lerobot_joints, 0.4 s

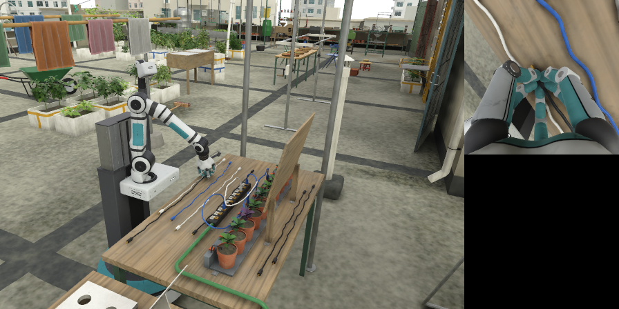R joints -23 -6 136 28 46 92, 366 222 19, -1 36 -93, 2 -93 -36, 12, tips 0 -15 142, 8 -4 144, 7 9 142, -11 10 144, -14 -5 142. Torso joints 480. Base. Camera 1269 -1428 983, -38 83 -40, 91 42 3
{"j1.pos": -22.7, "j2.pos": -6.3, "j3.pos": 136.1, "j4.pos": 28.4, "j5.pos": 46.0, "j6.pos": 92.1, "grip.pos": 7, "thumb_x.pos": 0.0, "thumb_y.pos": -15.1, "thumb_z.pos": 141.6, "index_x.pos": 7.8, "index_y.pos": -4.3, "index_z.pos": 143.6, "middle_x.pos": 7.0, "middle_y.pos": 8.8, "middle_z.pos": 141.8, "ring_x.pos": -11.3, "ring_y.pos": 10.4, "ring_z.pos": 143.8, "little_x.pos": -14.1, "little_y.pos": -5.0, "little_z.pos": 141.7, "t1.pos": 480.3, "forward.pos": 0.0, "left.pos": 0.0, "turn_left.pos": 0.0}

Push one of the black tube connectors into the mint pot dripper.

{"j1.pos": -22.7, "j2.pos": -7.0, "j3.pos": 135.8, "j4.pos": 27.8, "j5.pos": 46.9, "j6.pos": 92.9, "grip.pos": 19, "thumb_x.pos": 0.0, "thumb_y.pos": 11.7, "thumb_z.pos": 121.4, "index_x.pos": -32.2, "index_y.pos": 10.7, "index_z.pos": 96.6, "middle_x.pos": -16.0, "middle_y.pos": -22.2, "middle_z.pos": 101.9, "ring_x.pos": 17.2, "ring_y.pos": -23.1, "ring_z.pos": 99.5, "little_x.pos": 22.9, "little_y.pos": 8.0, "little_z.pos": 103.7, "t1.pos": 480.0, "forward.pos": 0.1, "left.pos": 0.0, "turn_left.pos": 0.0}
